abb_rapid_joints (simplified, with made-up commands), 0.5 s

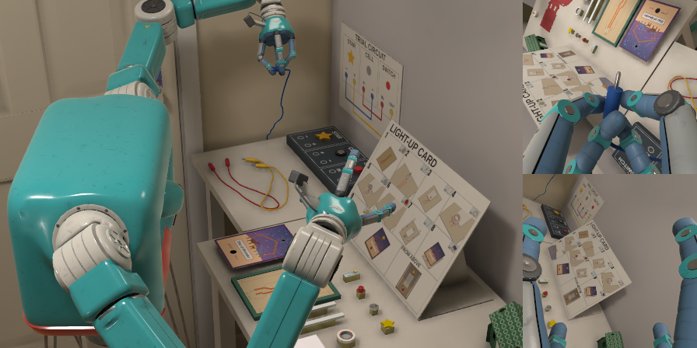R joints 36 46 8 118 106 -66 78, 438 -194 432, 32 94 -11, 94 -33 -12, 126, tips 0 -73 123, 72 0 123, 0 72 123, -72 0 123. L joints 24 105 -19 73 149 -99 -6, 363 530 351, 11 -70 -70, -99 -7 -9, 0, tips 0 20 123, 12 0 125, 0 8 108, -10 0 123. Torso joints 457. Base. Camera 290 -1390 1159, 1 87 -50, 100 -2 -2
T_ROB_R: MoveAbsJ [36.5,46.4,7.7,117.9,105.7,-65.6,77.9], v10, fine, tool0;
T_ROB_R: g_MoveTo 126.1;
T_ROB_R: Set_thumb [0.0,-72.6,123.2];
T_ROB_R: Set_index [72.4,0.0,123.3];
T_ROB_R: Set_middle [0.0,72.4,123.3];
T_ROB_R: Set_ring [-72.4,0.0,123.3];
T_ROB_L: MoveAbsJ [24.4,104.6,-19.5,73.1,149.0,-98.8,-5.8], v10, fine, tool0;
T_ROB_L: g_MoveTo 0.0;
T_ROB_L: Set_thumb [0.0,20.2,123.2];
T_ROB_L: Set_index [12.3,0.0,124.7];
T_ROB_L: Set_middle [0.0,7.6,108.1];
T_ROB_L: Set_ring [-10.3,0.0,122.6];
Set_torso [456.6];
Set_base [0.0,0.0,0.0];

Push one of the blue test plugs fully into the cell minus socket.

T_ROB_R: MoveAbsJ [36.3,46.3,7.7,118.0,105.7,-65.6,77.7], v10, fine, tool0;
T_ROB_L: MoveAbsJ [32.2,101.3,-20.4,69.3,155.0,-110.3,2.4], v150, fine, tool0;
T_ROB_L: g_MoveTo 4.2;
T_ROB_L: Set_thumb [0.0,19.5,123.4];
T_ROB_L: Set_index [6.9,0.0,122.2];
T_ROB_L: Set_middle [0.0,2.6,112.7];
T_ROB_L: Set_ring [-8.7,0.0,121.9];
Set_torso [457.9];
